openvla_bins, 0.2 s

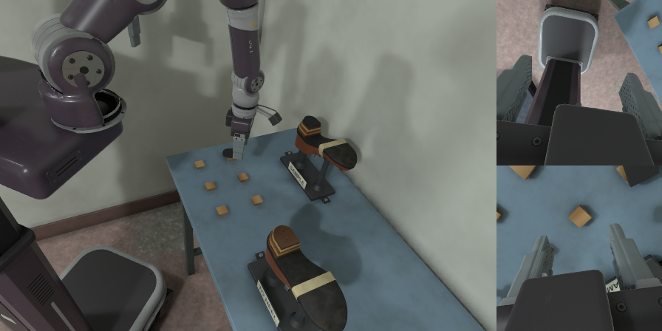R -23 -52 936, -10 73 68, 18 -66 73, 61. L -335 -332 824, -9 72 69, 93 31 -20, 94. Base. Camera 730, 9 -72 -69

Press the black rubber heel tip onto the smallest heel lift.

116 114 165 131 106 106 165 128 128 128 128 128 128 255 128 128 128
